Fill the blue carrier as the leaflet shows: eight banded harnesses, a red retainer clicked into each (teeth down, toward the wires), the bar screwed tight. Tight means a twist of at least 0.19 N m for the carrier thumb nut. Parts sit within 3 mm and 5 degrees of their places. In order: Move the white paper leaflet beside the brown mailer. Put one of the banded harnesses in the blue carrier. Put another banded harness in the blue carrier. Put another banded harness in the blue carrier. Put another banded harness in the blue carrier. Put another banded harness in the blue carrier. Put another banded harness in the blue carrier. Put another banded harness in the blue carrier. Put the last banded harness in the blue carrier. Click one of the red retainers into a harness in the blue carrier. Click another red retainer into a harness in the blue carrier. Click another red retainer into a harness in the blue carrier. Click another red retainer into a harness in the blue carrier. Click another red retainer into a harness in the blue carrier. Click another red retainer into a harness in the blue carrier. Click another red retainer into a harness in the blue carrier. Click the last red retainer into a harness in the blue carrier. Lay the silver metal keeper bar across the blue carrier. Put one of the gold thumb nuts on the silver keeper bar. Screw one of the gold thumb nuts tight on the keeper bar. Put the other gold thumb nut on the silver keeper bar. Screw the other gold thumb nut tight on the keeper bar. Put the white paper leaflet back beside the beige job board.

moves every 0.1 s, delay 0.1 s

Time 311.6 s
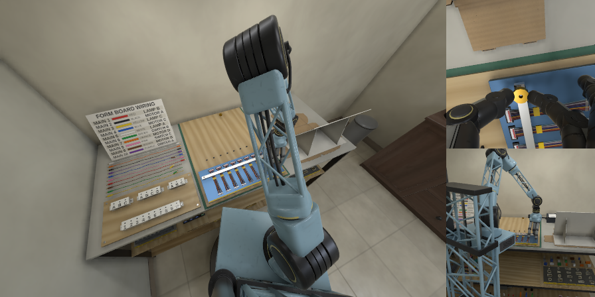C554 R573694384500600500507500400019t500478676i530594676m500520677r470595676e514538334 E507554

R499501499500546500500
R500501499500539500500e480515504
R500500499500527500500
R500501499499513500500
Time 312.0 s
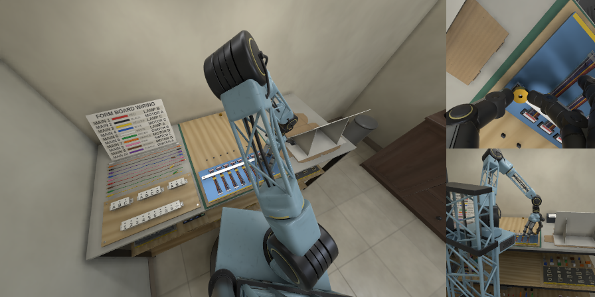C554 R573694384500600501445501416019t500478676i530594676m500520677r470595676e504545336 E507554

hold
R499501499500500501500
hold
hold
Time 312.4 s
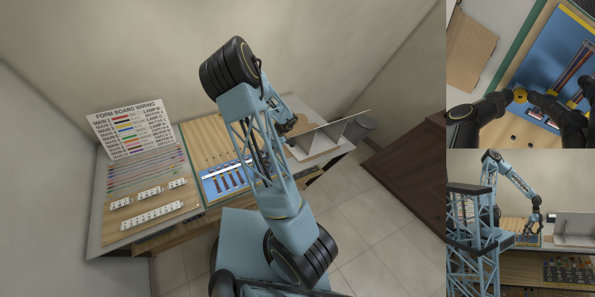C554 R573694384500600500436500423019t500477676i530594676m500520677r470595676e502546337 E507554

R499500499500497500500t500508498m500490497
R499500499500494500500t500503499m500496499
R499501499500488500500t500499500m500501500
R499501499500480500500
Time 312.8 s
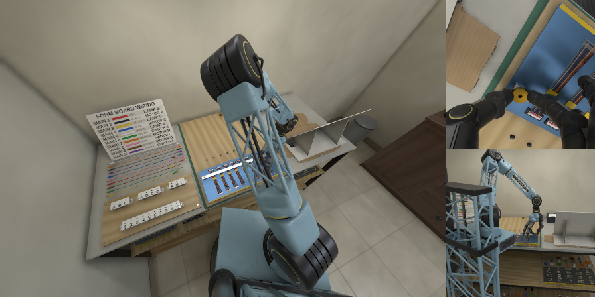C554 R573694384500600501438501421020t500477676i530594676m500520678r470595676e503546336 E507554

R500500500500468500500m500501500
R500500500500457500500t500500499m500501500
R500500500500451500500t500498500m500503500e522486496
R500500499500449500500t500497500m500503500
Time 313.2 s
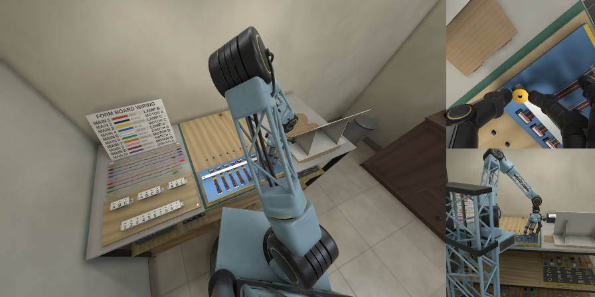C554 R573694384500600500474500403023t500475676i530594676m500521678r470595676e509541335 E507554

R501499500500448500500
R501499500500448500500i500513493r500513493
R501499500501447500500i500517491m500501500r500517491
R500499500501447500500i500521488r500517490
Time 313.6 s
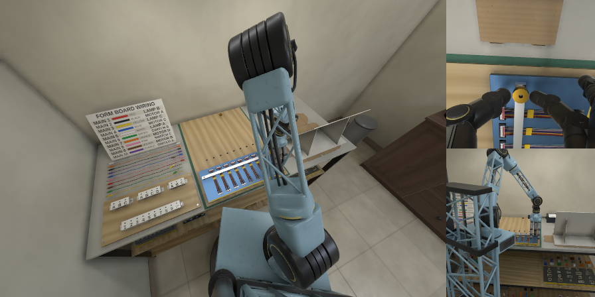C554 R573694383500600500545500411029t500472676i530597675m500524678r470598675e519536334 E507554

R500499500501447500500i500517489r500515489
R500499500500446500500i500512491r500513490
R500500500500445500500i500507494
R500500500500444500500r500505496
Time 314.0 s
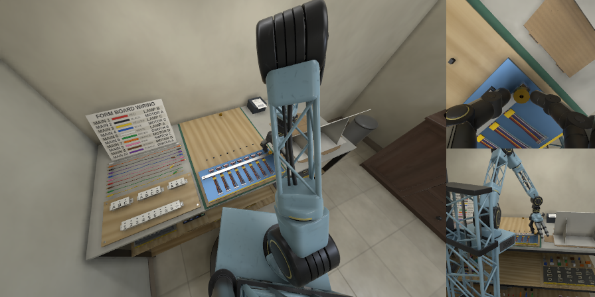C554 R573694383500600500594500465029t500472676i530621660m500525678r470619661e530530331 E507554

R500500500500444500500i500503497
R500499500500444500500
R500499500500445500500i500503497
R500499500500445501500i500504496
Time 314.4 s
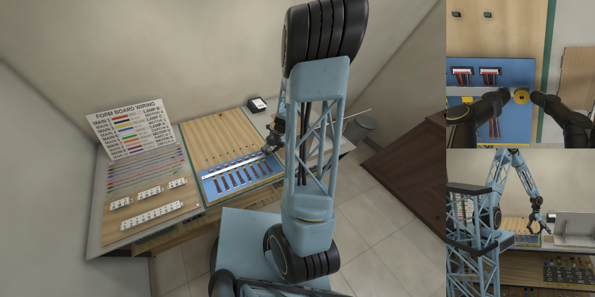C554 R573694384500600500590500543029t500472676i530622660m500525678r470624658e541527329 E507554

R500500500500445501500
R501500500501444500500e524497496
R501500499501444500500
R500499499500444500500
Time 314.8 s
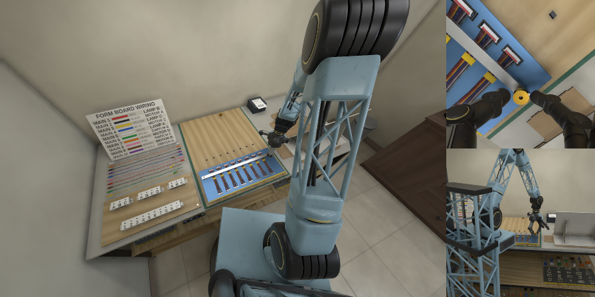C554 R573694384500600500534500594029t500472676i530622660m500525678r470624657e552525327 E507554

R501500500500445500500
R500500500500445500500
R500500500500445500500
R500499500500444500500
